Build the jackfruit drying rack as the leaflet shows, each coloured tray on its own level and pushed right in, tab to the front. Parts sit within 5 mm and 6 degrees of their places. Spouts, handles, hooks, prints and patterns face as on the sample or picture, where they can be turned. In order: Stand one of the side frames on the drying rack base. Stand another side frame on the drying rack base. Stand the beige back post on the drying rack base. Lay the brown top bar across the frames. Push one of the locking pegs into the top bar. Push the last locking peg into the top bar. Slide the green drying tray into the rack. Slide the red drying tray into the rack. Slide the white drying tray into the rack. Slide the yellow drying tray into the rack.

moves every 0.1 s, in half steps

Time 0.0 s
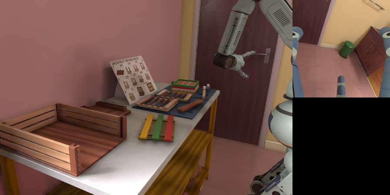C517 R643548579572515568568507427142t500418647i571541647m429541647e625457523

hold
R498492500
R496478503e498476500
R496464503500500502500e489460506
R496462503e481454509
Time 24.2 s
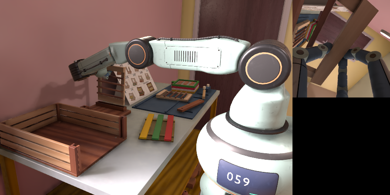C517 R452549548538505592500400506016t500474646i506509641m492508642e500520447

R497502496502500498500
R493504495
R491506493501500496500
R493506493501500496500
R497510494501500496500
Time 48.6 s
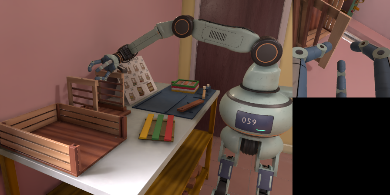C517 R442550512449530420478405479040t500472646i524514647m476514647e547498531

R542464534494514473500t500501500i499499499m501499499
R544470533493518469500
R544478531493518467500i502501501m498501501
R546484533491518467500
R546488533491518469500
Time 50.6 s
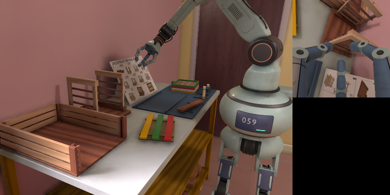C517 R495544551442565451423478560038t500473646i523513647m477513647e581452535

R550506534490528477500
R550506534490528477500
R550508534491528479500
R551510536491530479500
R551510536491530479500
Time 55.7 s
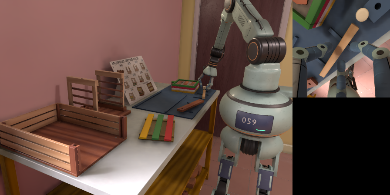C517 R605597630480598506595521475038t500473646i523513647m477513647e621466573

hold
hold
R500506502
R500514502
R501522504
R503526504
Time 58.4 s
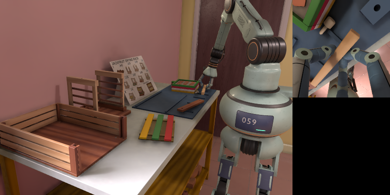C517 R605597631480598507595522475011t500481645i504509641m493509642e622467574

R500472500
R500486500
Ri487478485m520480481
R500500500
hold
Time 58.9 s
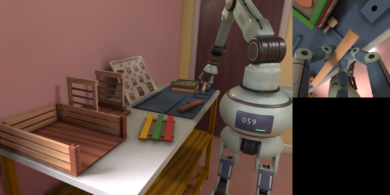C517 R605593631480598507595521475011t500481645i504509641m493508642e622464572

hold
Ri488477485m519480482
B504500500
Rt500528483i489477486m518479482 B511500500
R500498498 B521500500
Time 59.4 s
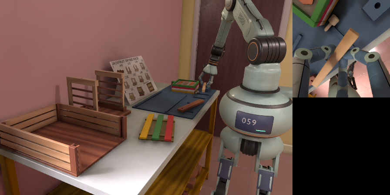C517 R604594628479598506594522475010t500481645i504508641m493508642e621464570

B531500500
Ri490477487m517479483 B540500500
B549499500
B556499500
Rt499529482i491477487m516479483 B560500500
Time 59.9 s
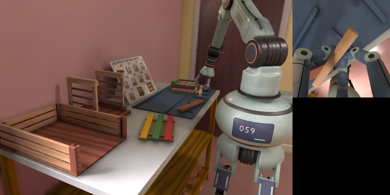C517 R592593606479598506595521475010t500480645i505508642m494508642e610464550

Rt500527484i479483480m523483479 B564500500
B566499500
B567499500
B568499500
B566500500
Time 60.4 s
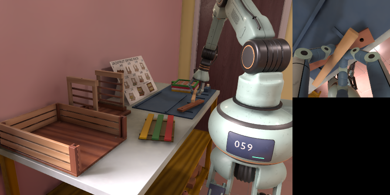C517 R575593573480598507595521475010t500481645i504508641m494508642e593464518

B562500500
B557500500
B552499500
B543499500
B534500500
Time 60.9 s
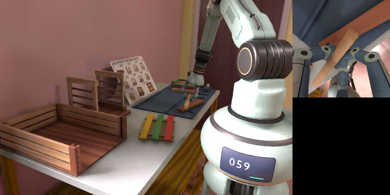C517 R562593548480598507595521475010t500481645i504508641m494508642e579464491

B525500500
B516500500
B507500500
hold
hold
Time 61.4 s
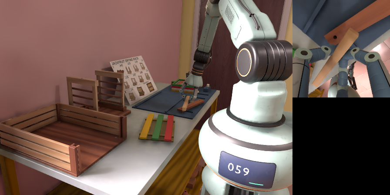C517 R559593543480598507595521475010t500481645i504508641m494508642e576464484

hold
hold
hold
hold
hold
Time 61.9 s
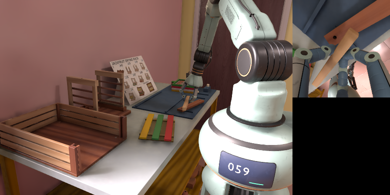C517 R559593543480598507595521475010t500481645i504508641m494508642e576464485

R492484501500498502500
R482466501501494504500
R469450499501488508500
R457438499504484512500
R445432499506482513500
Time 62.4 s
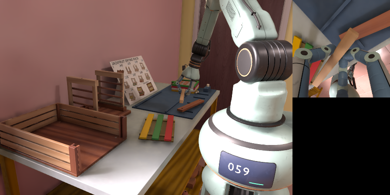C517 R551581543473596507595528485010t500481645i504508641m494508642e575459480

R437432498507478515500
R431436499507476519500
R425440498509476521500
R422444496511478520500
R418446497513476520500
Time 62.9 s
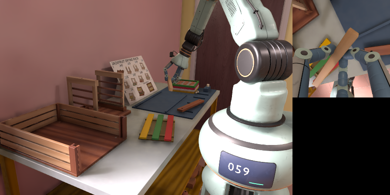C517 R531564542456589507590544509010t500481645i504508641m494508642e571453473

R416452497513478518500
R415454498515478520500
R414458496517478519500
R414462496517480519500
R412464496519482519500
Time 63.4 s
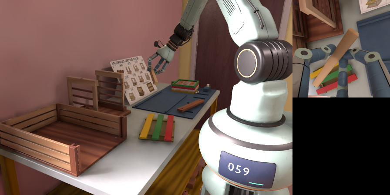C517 R507552541440579510577554534010t500481645i504508641m494508642e564451468

R413466498521482519500
R412468496521482519500
R410472496523482518500
R408474497525482518500
R404476495526482520500
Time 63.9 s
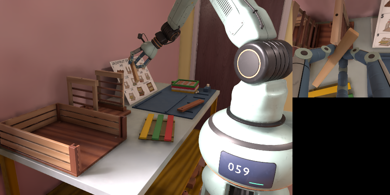C517 R481544540426565514560555558010t500481645i504508641m494508642e556452466

R406482495528484520500
R408486495527486518500
R406490497529488518500
R404494497529488518500
R406498497531488517500
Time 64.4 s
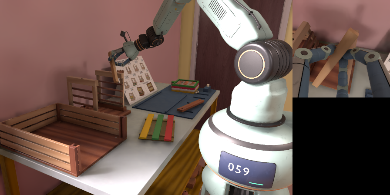C517 R455540539414548519542545579010t500481645i504508641m494508642e546458467

R408504497531490517500
R412514496531490517500
R412522496531492517500
R418532497531492517500
R425542498533492517500
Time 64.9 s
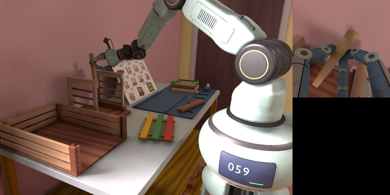C517 R431545538407528522529525592010t500481645i504508641m494508642e533472470

R435556500533494517500
R445568501533496515500
R460576501533498515500
R476576500529498514500
R488566500522498511500i481482481m522482479
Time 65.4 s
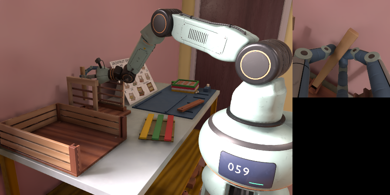C517 R419563538403509524524501597010t500481645i504508641m494508642e522495475

R494552501517500507500
R498528500511500504500
hold
hold
R502502500496500501500
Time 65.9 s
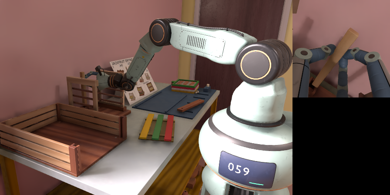C517 R419567539403505524524495597010t500481645i504508641m494508642e520504476

R500506500494502501500
R500510500
R500512498498500502500
R500514500
R500518500
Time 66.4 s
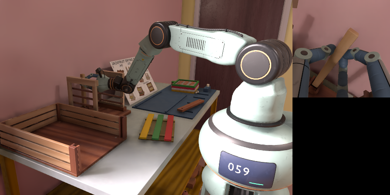C517 R419571539403504525525498597010t500481645i504508641m494508642e520506476

R500520500
R500522498
R500526500
R500530500
R500534500
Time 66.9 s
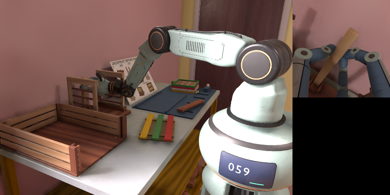C517 R419575538403504525525498597010t500481645i505508641m494508642e520511477

R500534500
R502528500
R502532500
hold
hold
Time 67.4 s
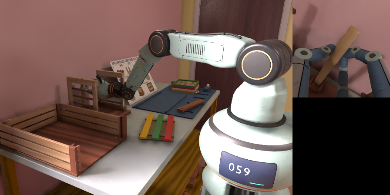C517 R418577539403502525525498597010t500480645i506508641m496508641e519515477

hold
R502522498
R502518500
R502510500
R502504500
R502500500
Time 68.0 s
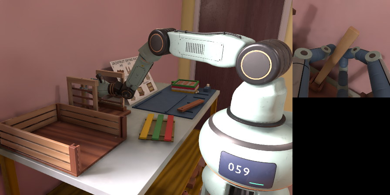C517 R418577539403504525525498597010t500480645i506508641m496508642e519513477

R502496500t500527485i479484482m520484481
R502496500500500498500t500520490i487489490m513489489
Rt500504498i504499501m496499500
Rt500493501i516506505m483506504
Rt500491501i519507506m482507505
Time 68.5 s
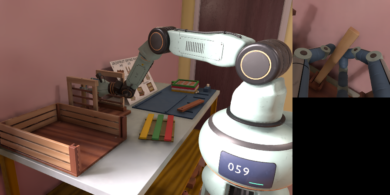C517 R419576538403505525525498597016t500478646i509510642m491510642e520511477

Rt500492501i520507505m481506504
Rt500496501i510503502m491503502
Ri503500500m497500500
Rt500501500i499499500
Ri498499500m501499500
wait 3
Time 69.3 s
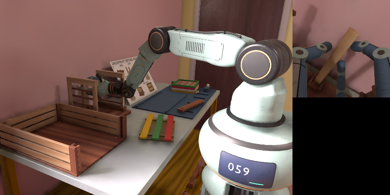C517 R419576538403505525525498597040t500472647i524514647m476514646e520511477

R508498497
R517496495
R525492494498502498500
R529484493493502495500t500494500i505503500m495503500
R531464493486502488500t500490500i509505500m491505500
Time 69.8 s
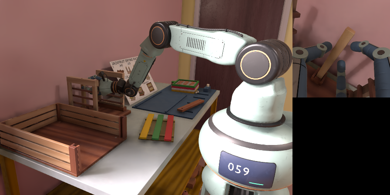C517 R424574537404507526526500597042t500471647i525515647m475514647e521505477

R533448493479504483500
R533440493474506478500
R533440493472506476500
R536440494472508476500
R540442496472510476500
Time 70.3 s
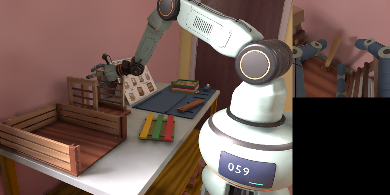C517 R433560535409531527533517593060t500462647i533519647m467519647e528478471

R546446499472512476500
R553450500472514476500
R559454503472514476500
R563458504472516478500
R568462507474518478500
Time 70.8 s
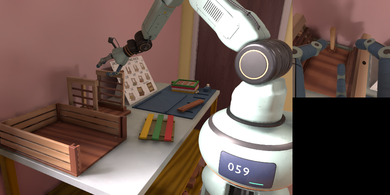C517 R449547535421556527550531581060t500462647i533519647m467519647e539459463

R572468508474518480500
R575476510474520480500
R579480511474522480500
R581486511474522480500
R583490513476524480500
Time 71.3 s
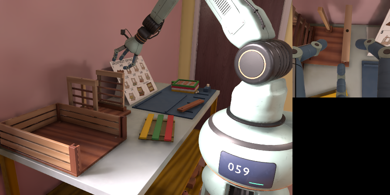C517 R470541538438574525570537561060t500462647i533519647m467519647e548450459

R587496514476526480500
R589502514477526482500
R591506513477526482500
R591510513479526481500
R592514515481528483500
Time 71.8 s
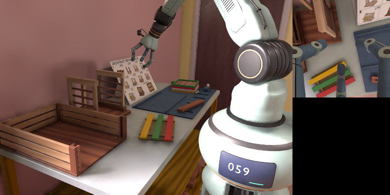C517 R495541542457588521587534535060t500462647i533519647m467519647e556447459

R594520517481530485500
R594524517482530487500
R594526517484530486500
R590530518486528486500
R588534520488528488500
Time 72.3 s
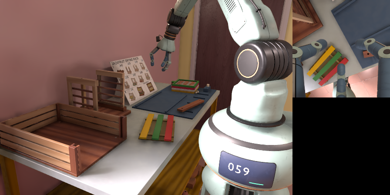C517 R521548547474595517596526504060t500462647i533519647m467519647e562448463

R586538520488528490500
R586542518489530492500
R584544519491530493500
R582550521493528493500
R579556522495528495500
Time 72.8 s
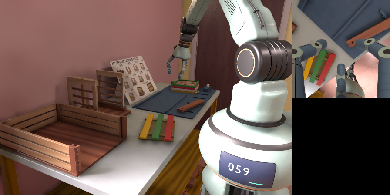C517 R545560552484598513595518475060t500462647i533519647m467519647e569452472

R575562522495528497500
R570566521494528499500
R564570522496528499500
R556574521498526500500
R546576521498524502500
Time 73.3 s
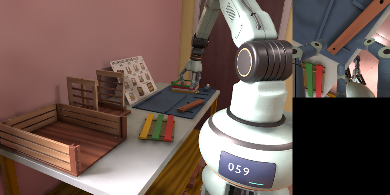C517 R563578558488599512586516451060t500462647i533519647m467519647e576462483

R538578520498524502500
R527574518498522502500
R520562513499516504500
R514548510501512504500
R505524505
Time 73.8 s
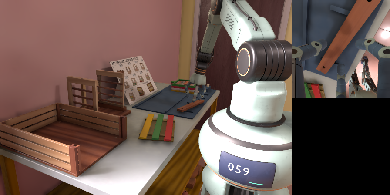C517 R571596562487598512575518436060t500462647i533519647m467519647e580475492

hold
R500500500
hold
hold
hold
R498506500
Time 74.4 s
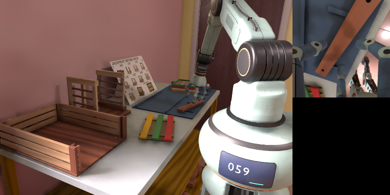C517 R571597563487598513574518436060t500462647i533519647m467519647e581475492

R498512500500502498500
R498520500
R498526500
R498526500
R498522500
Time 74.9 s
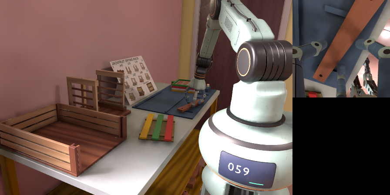C517 R570603563488598512574517435060t500462647i533519647m467519647e580479494

R500520498
R500514500
R500506500
R500502500
Rt500506500i494497500m505497500
